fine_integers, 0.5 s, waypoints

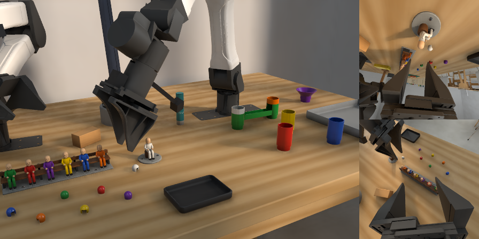R 226 -213 131, 55 53 -65, 74 -66 9, 75. L 278 -41 54, 14 -56 -82, 96 27 -2, 38. Camera 909 -169 330, -88 33 -34, 36 93 -2
22605,-21320,13102,-23805,-11259,-11565,7500,27768,-4059,5376,15747,20905,-5171,3800

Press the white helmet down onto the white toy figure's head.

22599,-21324,13100,-23807,-11256,-11566,7500,28285,-4134,5103,16269,20258,-4899,3801
